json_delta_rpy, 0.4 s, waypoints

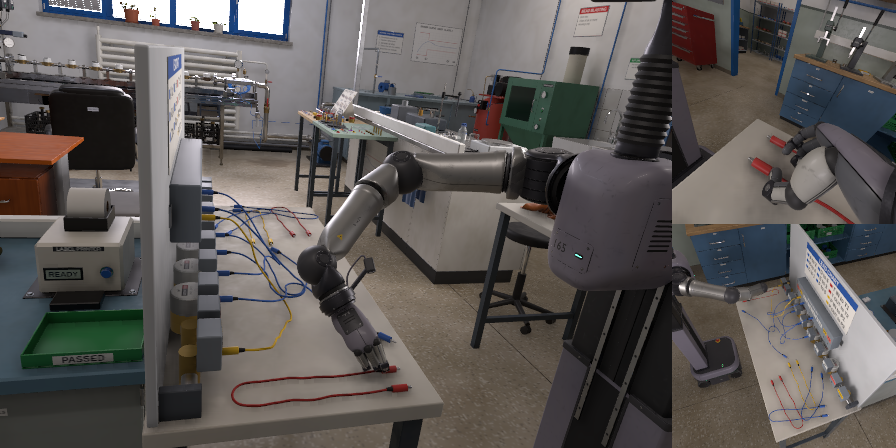R 416 -39 875, -53 -1 -85, -2 100 0, 12, tips 14 22 90, 14 57 92, 5 36 62, -8 34 55. Base. Camera 716 590 1352, -28 -91 -32, -96 26 10

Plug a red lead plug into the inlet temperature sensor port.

{"arm": {"position": {"x": -15.1, "y": -0.9, "z": -24.3}, "rotation": {"roll": 0.2, "pitch": 0.0, "yaw": 0.8}, "grip": 0.07, "thumb": {"thumb_x": 0.0, "thumb_y": 4.0, "thumb_z": 0.0}, "index": {"index_x": 0.0, "index_y": -4.5, "index_z": 0.0}, "middle": {"middle_x": 0.0, "middle_y": 0.0, "middle_z": 0.1}, "ring": {"ring_x": 0.0, "ring_y": 0.0, "ring_z": 0.1}}, "base": {"forward": 0.1, "left": 0.0, "turn_left": 0.0}}
